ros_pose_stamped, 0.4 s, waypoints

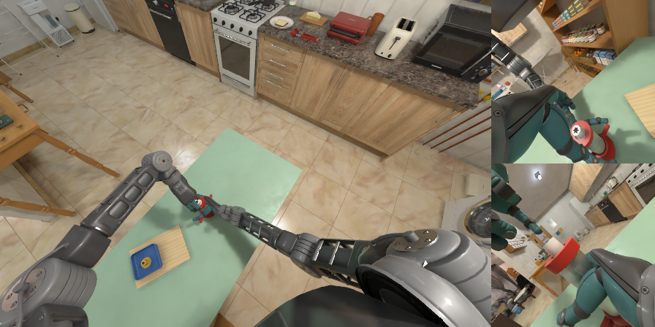R 478 111 919, 19 96 -20, 98 -19 0, 82, tips 15 -1 124, 21 99 125, 4 93 125, -12 93 122. L 475 84 1053, 1 -2 -100, 97 24 0, 77, tips 16 -1 124, 24 -92 126, 6 -94 125, -10 -40 65. Base. Camera 214 -32 1740, 38 -23 -90, -51 -86 0
right_pose: {position: {x: 0.4779, y: 0.1109, z: 0.9190}, orientation: {x: -0.597, y: -0.492, z: -0.488, w: 0.403}}
right_gripper: {position: 0.0824}
right_thumb: {thumb_x: 0.0152, thumb_y: -0.0010, thumb_z: 0.1241}
right_index: {index_x: 0.0211, index_y: 0.0992, index_z: 0.1250}
right_middle: {middle_x: 0.0042, middle_y: 0.0935, middle_z: 0.1250}
right_ring: {ring_x: -0.0124, ring_y: 0.0934, ring_z: 0.1219}
left_pose: {position: {x: 0.4746, y: 0.0842, z: 1.0531}, orientation: {x: 0.616, y: 0.788, z: -0.004, w: 0.008}}
left_gripper: {position: 0.0767}
left_thumb: {thumb_x: 0.0156, thumb_y: -0.0011, thumb_z: 0.1242}
left_index: {index_x: 0.0239, index_y: -0.0918, index_z: 0.1257}
left_middle: {middle_x: 0.0063, middle_y: -0.0938, middle_z: 0.1255}
left_ring: {ring_x: -0.0098, ring_y: -0.0403, ring_z: 0.0648}
base: {forward: 0.0000, left: 0.0000, turn_left: 0.000}

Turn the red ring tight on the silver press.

right_pose: {position: {x: 0.4778, y: 0.1125, z: 0.9193}, orientation: {x: -0.597, y: -0.493, z: -0.488, w: 0.403}}
right_gripper: {position: 0.0799}
right_thumb: {thumb_x: 0.0154, thumb_y: -0.0009, thumb_z: 0.1244}
right_index: {index_x: 0.0209, index_y: 0.0940, index_z: 0.1258}
right_middle: {middle_x: 0.0043, middle_y: 0.0940, middle_z: 0.1249}
right_ring: {ring_x: -0.0120, ring_y: 0.0942, ring_z: 0.1218}
left_pose: {position: {x: 0.4618, y: 0.1550, z: 1.0792}, orientation: {x: 0.615, y: 0.788, z: -0.005, w: 0.006}}
left_gripper: {position: 0.0756}
left_thumb: {thumb_x: 0.0149, thumb_y: -0.0017, thumb_z: 0.1241}
left_index: {index_x: 0.0239, index_y: -0.0915, index_z: 0.1256}
left_middle: {middle_x: 0.0062, middle_y: -0.0929, middle_z: 0.1255}
left_ring: {ring_x: -0.0098, ring_y: -0.0402, ring_z: 0.0661}
